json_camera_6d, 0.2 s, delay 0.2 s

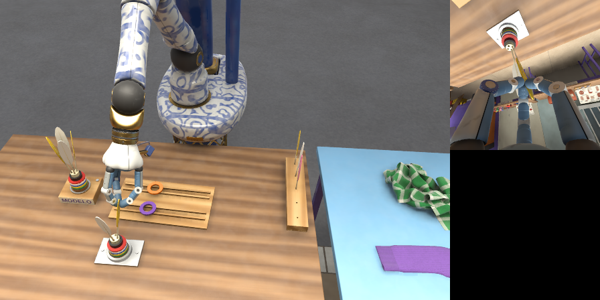R -252 124 845, -15 96 22, 52 27 -81, 0, tips 0 -10 144, 5 6 143, -6 0 142. Base. Camera 885, 1 -72 -69
{"arm": {"position": [-0.252, 0.124, 0.845], "rotation": [0.843, 0.005, 0.537, 0.516, 0.269, -0.813], "gripper": 0.000, "thumb": [0.000, -0.010, 0.144], "index": [0.005, 0.006, 0.143], "middle": [-0.006, 0.000, 0.142]}, "base": [0.000, 0.000, 0.000]}

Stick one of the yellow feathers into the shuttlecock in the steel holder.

{"arm": {"position": [-0.253, 0.130, 0.847], "rotation": [0.844, 0.006, 0.537, 0.516, 0.268, -0.814], "gripper": 0.000, "thumb": [0.000, -0.006, 0.142], "index": [0.000, 0.000, 0.139], "middle": [0.001, 0.000, 0.140]}, "base": [0.000, 0.000, 0.000]}
